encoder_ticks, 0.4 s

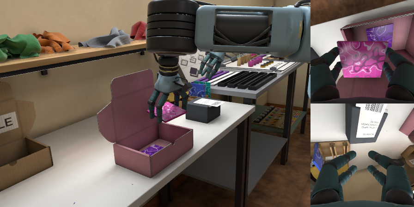R joints 99 62 -104 90 110 -54 -77, 583 -265 184, 34 42 -84, -20 90 38, 24, tips 19 -20 131, 19 20 131, -19 20 131, -19 -20 131. L joints 99 42 -105 101 91 -70 -43, 505 132 139, 13 -11 -98, 22 97 -8, 89, tips 18 53 131, 19 -52 131, -19 -52 132, -19 53 131. Torso joints 697. Base. Camera 10 807 428, 60 -74 -30, -79 -62 -5
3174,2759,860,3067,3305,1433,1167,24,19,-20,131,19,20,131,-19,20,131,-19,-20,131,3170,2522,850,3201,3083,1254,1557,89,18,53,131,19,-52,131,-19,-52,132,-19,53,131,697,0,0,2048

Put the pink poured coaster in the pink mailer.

3156,2617,787,2822,3144,1475,1203,24,19,-20,131,19,20,131,-19,20,131,-19,-20,131,3098,2485,779,3051,3103,1253,1571,74,18,41,133,19,-29,131,-19,-31,133,-19,30,132,697,0,0,2048
